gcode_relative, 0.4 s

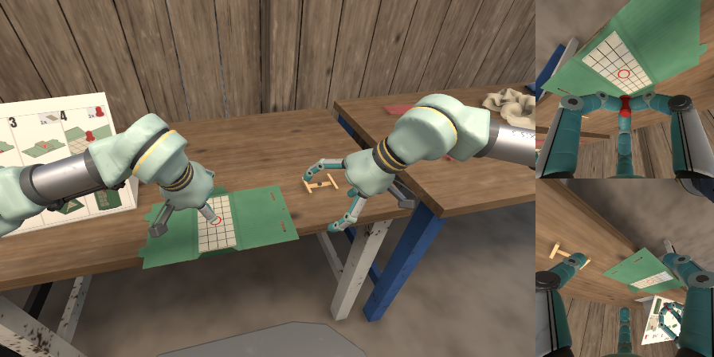R 470 -246 119, 35 35 -87, -31 92 25, 119, tips 0 -68 147, 58 34 146, -59 34 146. L 528 28 107, 42 -17 -89, 14 98 -12, 10, tips 0 15 132, 12 -6 132, -10 -6 132. Base. Camera 108 -20 513, 75 -17 -64, -22 -97 0

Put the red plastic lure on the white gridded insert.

T1 G91 G1 X0.0 Y0.0 Z0.0 A0.0 B0.0 C0.0 S119.8
T2 G91 G1 X19.6 Y-8.6 Z-29.2 A5.1 B12.1 C0.5 S0.0
